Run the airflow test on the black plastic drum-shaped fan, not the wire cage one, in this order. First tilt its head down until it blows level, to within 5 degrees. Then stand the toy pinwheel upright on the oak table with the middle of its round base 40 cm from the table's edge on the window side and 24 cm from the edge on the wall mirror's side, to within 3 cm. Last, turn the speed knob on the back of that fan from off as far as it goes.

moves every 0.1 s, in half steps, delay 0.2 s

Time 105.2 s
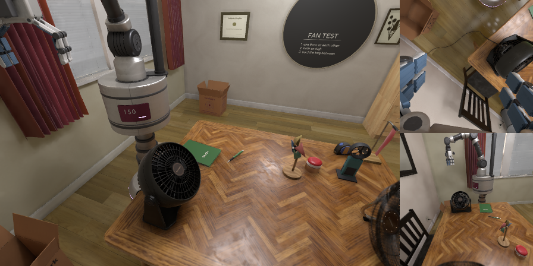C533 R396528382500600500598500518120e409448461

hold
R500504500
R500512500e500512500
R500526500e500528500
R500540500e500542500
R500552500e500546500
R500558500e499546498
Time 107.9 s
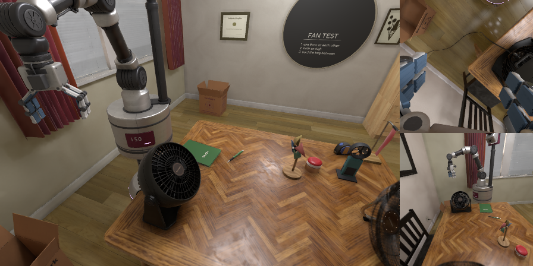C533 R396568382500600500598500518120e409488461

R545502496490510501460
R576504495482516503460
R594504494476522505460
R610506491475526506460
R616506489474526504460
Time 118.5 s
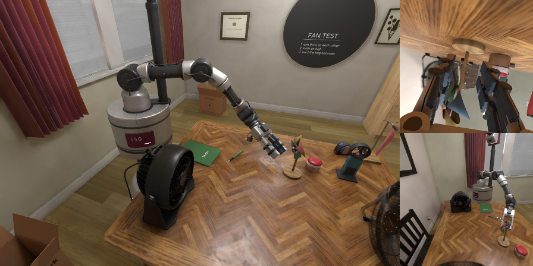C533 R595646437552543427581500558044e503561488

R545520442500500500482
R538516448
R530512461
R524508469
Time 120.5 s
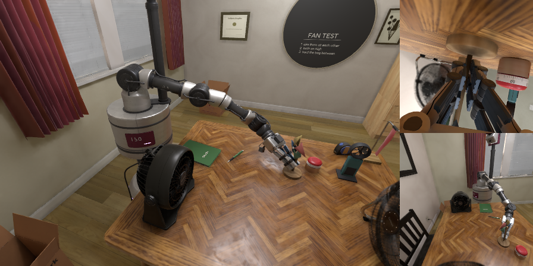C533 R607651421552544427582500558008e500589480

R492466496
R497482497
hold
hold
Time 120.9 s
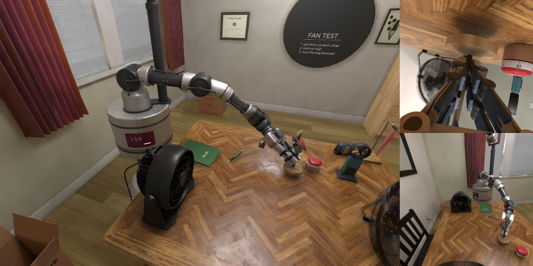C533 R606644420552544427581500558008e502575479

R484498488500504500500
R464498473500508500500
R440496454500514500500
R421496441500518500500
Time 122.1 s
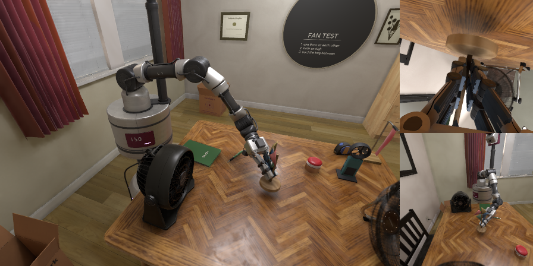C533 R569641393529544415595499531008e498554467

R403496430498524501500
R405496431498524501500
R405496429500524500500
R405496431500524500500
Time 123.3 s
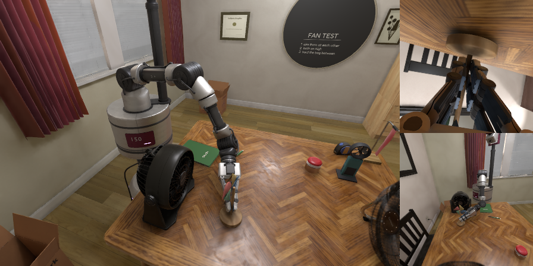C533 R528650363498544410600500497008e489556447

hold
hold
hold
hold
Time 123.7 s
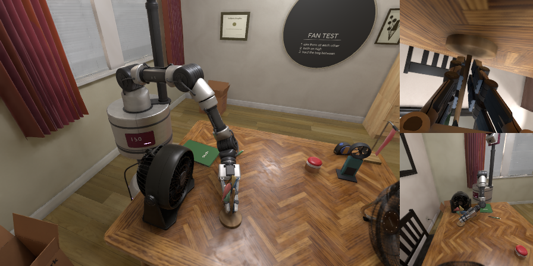C533 R528652363498544410600500497017e489557447

hold
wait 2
R500494519
R500488542
R503484562503496503500
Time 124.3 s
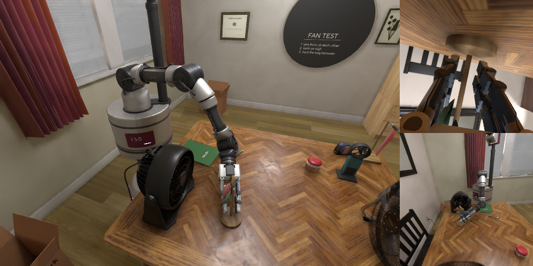C533 R528652363498544410600500497032e489557447

R501484571507494508500
R497480566512486513500
R494474561518480517500
R486464550523476520500
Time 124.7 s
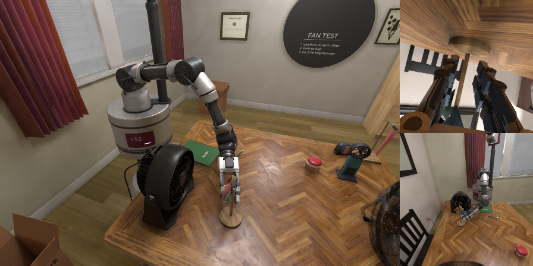C533 R528649374499545411600502500032e491551452

R483452547526474521500
R477438541525472519500
R473428536524470516500
R466418532523468514500
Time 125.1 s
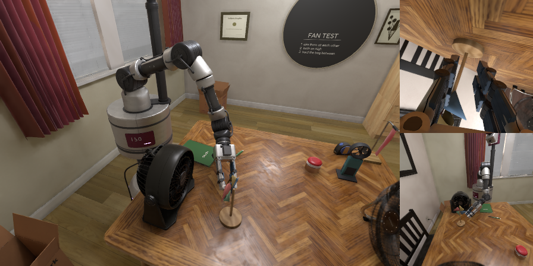C533 R526642385506557418598513516032e487535456

R461412529523468512500
R456404526519466509500
R453402523516464505500
R447400519513464502500
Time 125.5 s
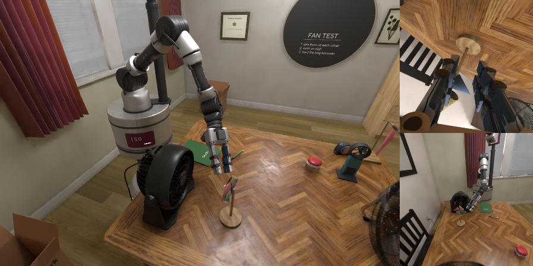C533 R520627391516570430591518539032e473513459

R442400516511464501500
R437400511508464498500
R436406510503466497500
R447430504501476497500
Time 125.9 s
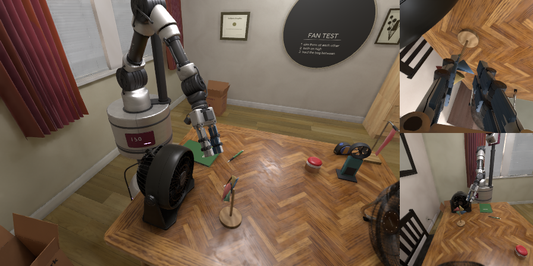C533 R510608396530576443578515561032e451495465

R463458501500484500500
R475476500500490500500
R475478500500492500500
R473476502499492498500
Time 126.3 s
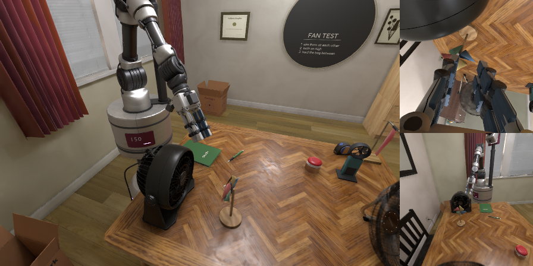C533 R500593397541577450566513574032e435487472

R475476501497492499500
R472472498497490497500
R445462498495486497500
R417450497492482496500
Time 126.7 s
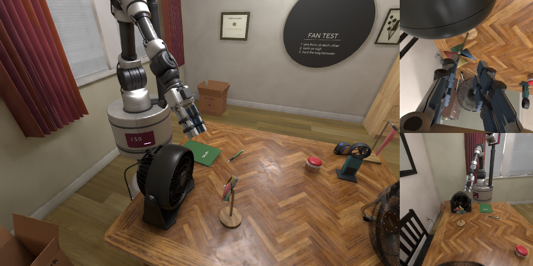C533 R495589397544576452562513577032e429485476

R394454497492480496500
R389470493495482497500
R388496489500484500500
R387518487504486501500
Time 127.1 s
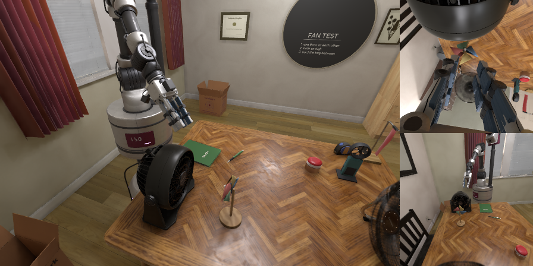C533 R481580397551573455553515583032e420482484

R390540488508488498500
R396556489511488495500
R410566488513486490500
R423566488515486487500
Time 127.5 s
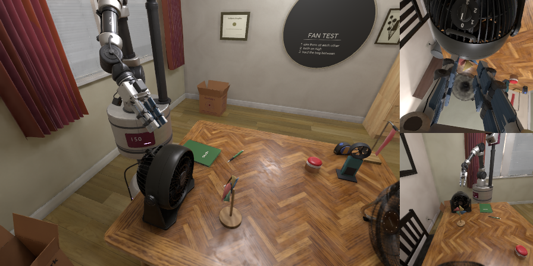C533 R459582395557573461544513589032e416482483

R443554491511490488500
R463538495508494491500
R483520499
hold
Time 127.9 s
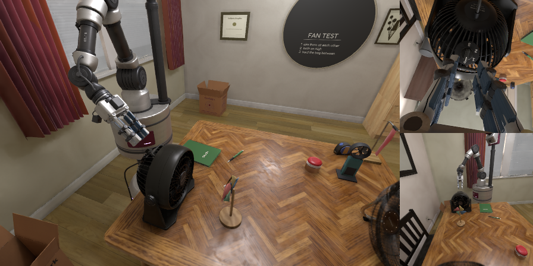C533 R444593393566570473537502593032e410487465

R500500500500500500500
R501500502
hold
R500500500500500500490
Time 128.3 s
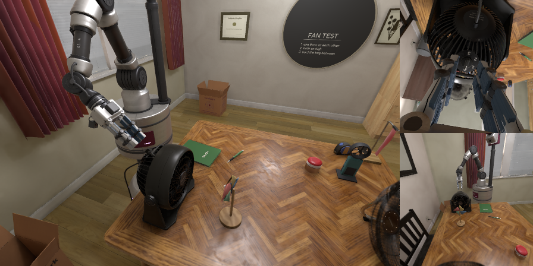C533 R442596393567569475536500593032e408488461

R510506497501500502500
R521516493501500504500
R531526490502502506500
R532528490
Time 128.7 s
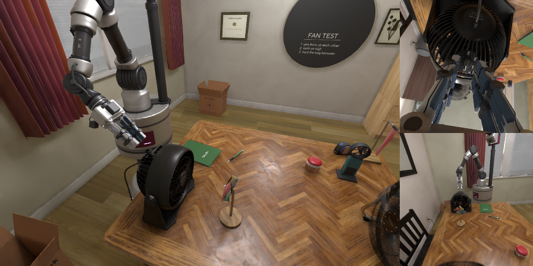C533 R443597393567570475536500593024e408488461

R527524494
R521520493501500502500
R513514496
hold
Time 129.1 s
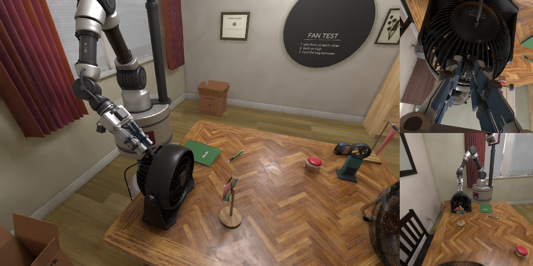C533 R448602391565572475536500593022e411490457

hold
R500500500500500500478
R500500500
hold
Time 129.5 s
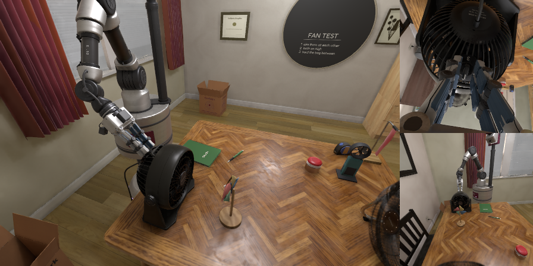C533 R450603391565572475536500593022e412491455

hold
hold
hold
hold
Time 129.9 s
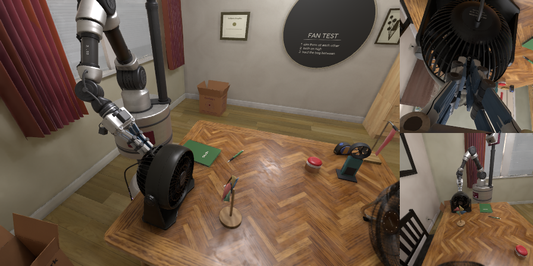C533 R450603390565572475536500593008e412491455

R500500500489488504500
R500500500473472508500
R500500500455450516500
R500500500438432524500
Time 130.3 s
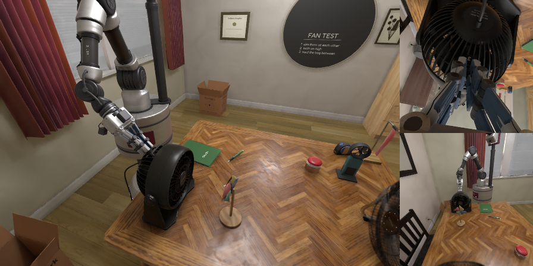C533 R450603390565572475532504595008e412491455

R501500502429420526500
R501500502425416528500
R501500502425414530500
R501500502425414530500
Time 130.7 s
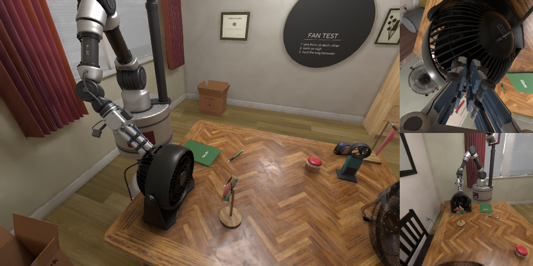C533 R450603390564572474485545588008e412490455

R501500502425414530500
R501500502424412530500
R501500502424412530500
R501500502425412530500
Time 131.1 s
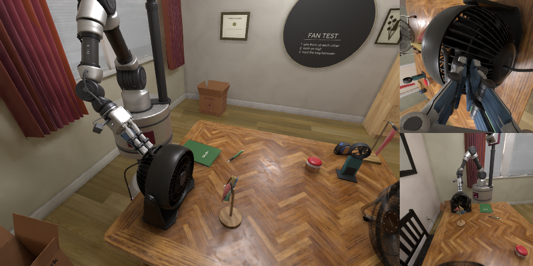C533 R450603390564572474441568542008e412490455

R501500502427414529500
R499500503427414529500
R499502503429418528500
R499502503434424529500
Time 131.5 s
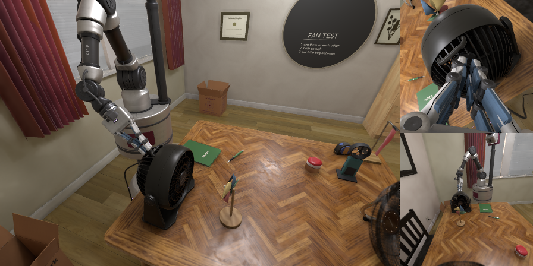C533 R450603390565571474426552458008e412490455

R499502503443434524500
R499502503452444521500
R499502503469462516500
R498502501486482509500
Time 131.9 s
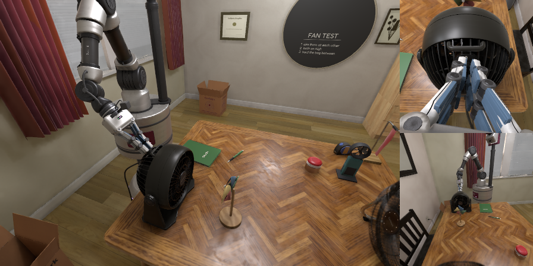C533 R450603390565571474453511413008e412491455

hold
hold
hold
R498502501501500502514
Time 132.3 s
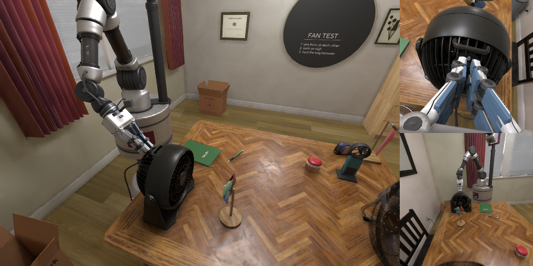C533 R450603390565571474463500407008e412491455

hold
hold
hold
hold
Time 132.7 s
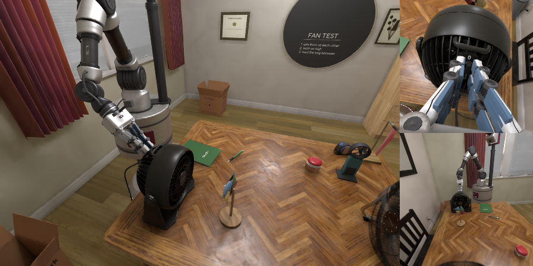C533 R450603391565571474464500407014e412491455

hold
R498498501500500500540
R491488505500500500540
R482478508500500500540
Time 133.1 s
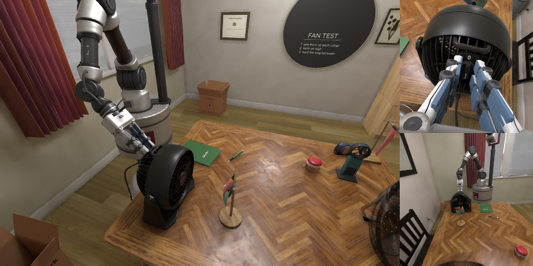C533 R450603390565572474464500407022e412491455

R470468511500500500540
R464462513502500499540
R461456514500500500540
R461454516500500500540
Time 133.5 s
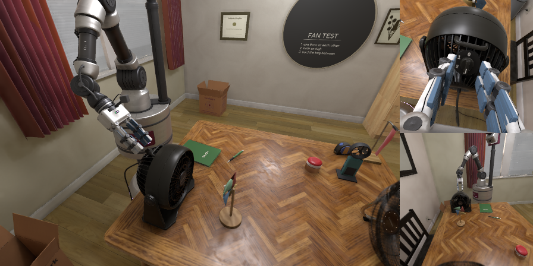C533 R446599392565572474464500407041e411489459

R461456516500500500540
R462458514500500500540
R468464510500500500540
R476474510500500500535
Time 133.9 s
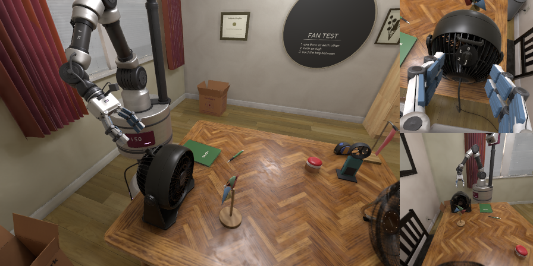C533 R438589395565572474463500407081e409486467

R487488506
R496496501
hold
hold
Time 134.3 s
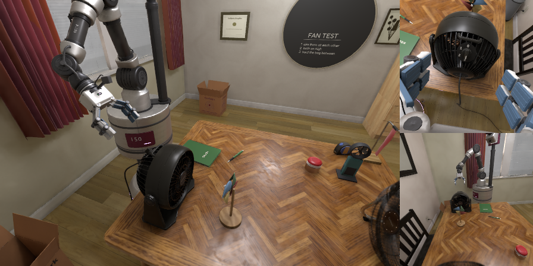C533 R433585397565572474463500407115e409484472

R500500500
hold
hold
hold
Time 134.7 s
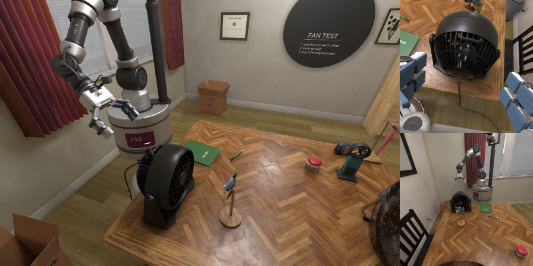C533 R434585397565572474463500407120e408484472

hold
hold
hold
hold
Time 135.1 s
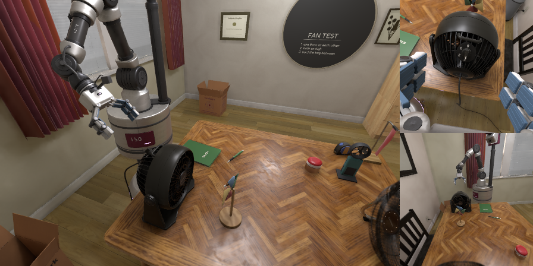C533 R433585397565572474463500407120e409484472

hold
hold
hold
hold
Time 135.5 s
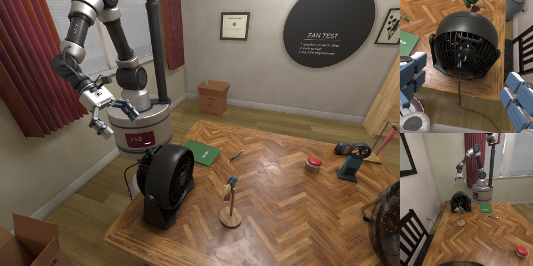C533 R434585397565572474463500407120e409484472

hold
hold
hold
hold
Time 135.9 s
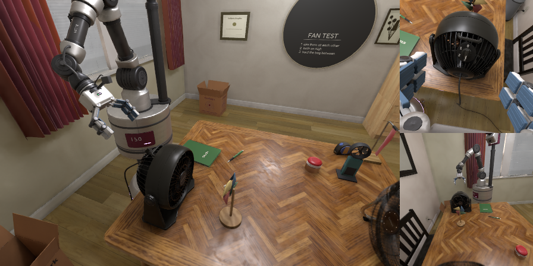C533 R434585397565572474463500407120e409484472

hold
hold
hold
hold
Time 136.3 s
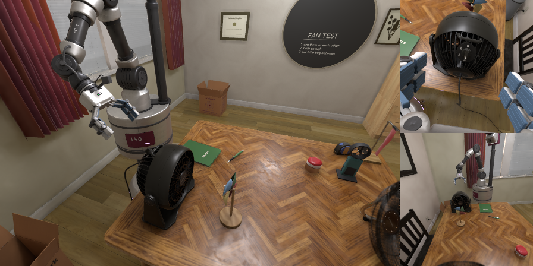C533 R434585397565572474463500407120e409484472

done
